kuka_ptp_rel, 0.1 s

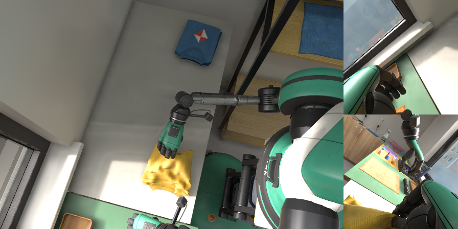R joints 3 17 -14 106 74 -77 -66, 368 -31 151, 4 41 -91, 9 90 42, 0, tips 16 36 125, 21 50 126, 4 49 126, -12 47 122, -27 49 109. L joints -12 29 -9 130 9 -69 26, 405 215 161, 13 0 -99, -99 1 -13, 28, tips 15 -25 124, 21 -68 126, 4 -68 125, -12 -69 122, -27 -70 110. Torso joints 447. Base. Camera 319 168 1199, 8 -32 -94, -97 -24 0

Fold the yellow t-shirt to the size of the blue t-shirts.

R: PTP_REL {A1 1.00, A2 0.20, A3 -0.50, A4 1.54, A5 -1.53, A6 -0.60, A7 3.28}
L: GRIP(27.9)
